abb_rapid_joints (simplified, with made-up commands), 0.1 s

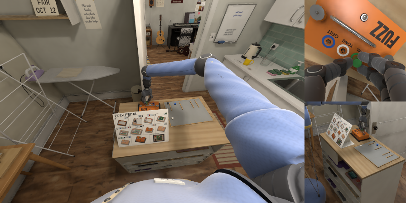R joints 85 18 -109 74 -66 2 34, 874 -51 91, 0 5 -100, -40 92 4, 8, tips 0 -16 175, 15 14 177, -15 15 177. Torso joints 879. Base. Camera 139 -14 875, 68 -9 -73, -13 -99 0
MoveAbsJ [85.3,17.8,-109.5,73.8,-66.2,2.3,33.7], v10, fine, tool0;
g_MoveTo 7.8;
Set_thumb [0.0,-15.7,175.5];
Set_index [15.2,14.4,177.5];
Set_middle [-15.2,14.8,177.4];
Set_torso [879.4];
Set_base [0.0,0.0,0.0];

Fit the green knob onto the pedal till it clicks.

MoveAbsJ [85.0,17.8,-109.5,73.7,-66.0,2.1,33.6], v20, fine, tool0;
g_MoveTo 0.0;
Set_thumb [0.0,-1.2,169.5];
Set_index [15.2,1.4,172.5];
Set_middle [-15.2,2.3,172.4];
Set_base [0.0,0.1,0.0];
